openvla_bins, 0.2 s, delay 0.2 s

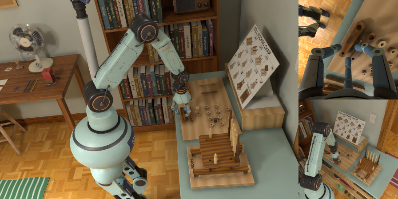R 193 70 1634, 14 76 63, 99 -12 -8, 40, tips 0 -28 147, 24 14 146, -24 14 147. Base. Camera 1165, -15 -76 -63

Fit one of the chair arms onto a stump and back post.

128 130 130 128 128 128 72 128 128 128 128 128 128 128 128 128 128 128 128
